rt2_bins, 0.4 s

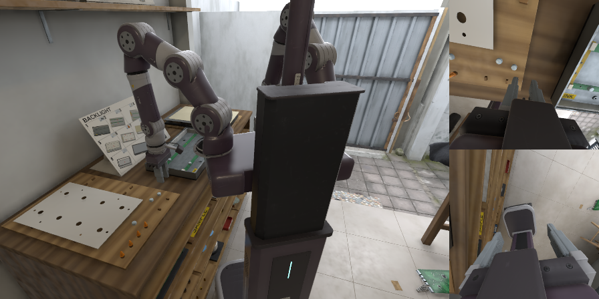R 334 -103 152, 0 0 -100, 0 -100 0, 94. L 186 381 81, 1 -1 -100, 87 -49 1, 26. Base. Camera -607 278 637, 85 -16 -50, -19 -98 -1

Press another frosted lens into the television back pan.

0 128 128 128 128 128 128 0 66 167 127 128 128 128 186 128 128 128
